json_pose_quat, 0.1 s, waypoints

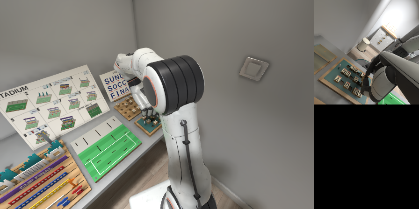R 487 -34 78, 0 0 -100, -90 -44 0, 2, tips 25 50 155, 26 83 156, 9 64 89, -14 60 80, -31 59 72. Camera 17 125 637, 66 -27 -70, -38 -92 0
{"arm": {"position": [0.487, -0.034, 0.078], "rotation": [0.001, -0.848, 0.530, 0.001], "gripper": 0.002, "thumb": [0.025, 0.050, 0.155], "index": [0.026, 0.083, 0.156], "middle": [0.009, 0.064, 0.089], "ring": [-0.014, 0.060, 0.080], "little": [-0.031, 0.059, 0.072]}}

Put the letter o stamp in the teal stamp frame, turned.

{"arm": {"position": [0.485, -0.036, 0.072], "rotation": [0.001, -0.835, 0.550, 0.002], "gripper": 0.000, "thumb": [0.025, 0.055, 0.153], "index": [0.027, 0.079, 0.154], "middle": [0.009, 0.064, 0.088], "ring": [-0.015, 0.060, 0.080], "little": [-0.030, 0.059, 0.073]}}
